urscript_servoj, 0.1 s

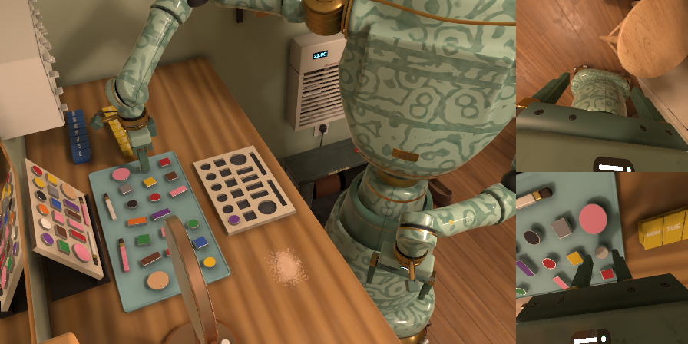R joints 67 93 -89 89 112 -70 60, 324 -606 840, 0 0 -100, -71 -70 0, 35. L joints 17 7 -45 95 52 -118 85, 346 59 687, 0 0 -100, 0 -100 0, 110. Torso joints 320. Base. Camera 1029 -32 1651, -67 -25 -70, -36 93 1
servoj([1.1656, 1.6245, -1.5610, 1.5482, 1.9538, -1.2301, 1.0435]) # right
rq_move(174) # right
servoj([0.2972, 0.1306, -0.7878, 1.6504, 0.9019, -2.0595, 1.4906]) # left
rq_move(0) # left
set_torso([0.320])
set_base([0.000, 0.000, 0.0000])

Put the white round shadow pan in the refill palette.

servoj([1.1625, 1.6200, -1.5638, 1.5430, 1.9525, -1.2228, 1.0397]) # right
set_base([0.000, 0.000, 0.0006])
